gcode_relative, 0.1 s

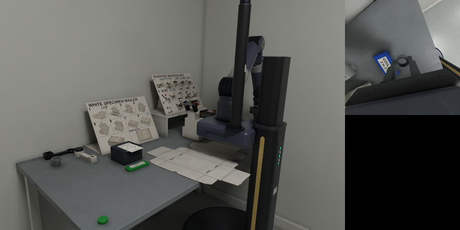R 71 -437 841, -2 -6 -100, -97 24 0, 32. Base. Camera -572 1160 1265, 65 -72 -22, -74 -67 2

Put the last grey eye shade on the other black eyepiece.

G91 G1 X18.5 Y5.0 Z13.2 A-1.2 B0.3 C0.5 S28.4
